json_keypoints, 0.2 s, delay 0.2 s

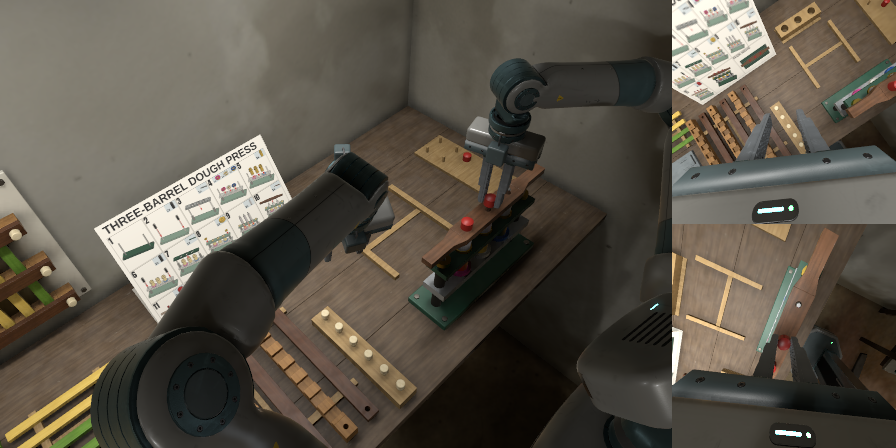R 466 -322 261, 0 0 -100, -96 -26 0, 23. L 543 10 314, 34 -16 -93, -43 -90 0, 47. Base. Camera 113 351 997, 53 -41 -75, -66 -75 -6
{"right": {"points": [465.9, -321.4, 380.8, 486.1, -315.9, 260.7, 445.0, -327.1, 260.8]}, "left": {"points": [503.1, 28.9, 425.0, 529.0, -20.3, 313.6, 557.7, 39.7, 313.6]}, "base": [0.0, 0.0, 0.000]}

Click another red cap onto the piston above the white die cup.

{"right": {"points": [466.7, -320.6, 371.7, 476.1, -318.1, 251.7, 456.8, -323.4, 251.8]}, "left": {"points": [503.2, 28.8, 425.0, 529.1, -20.4, 313.5, 557.9, 39.6, 313.6]}, "base": [0.0, 0.1, 0.001]}
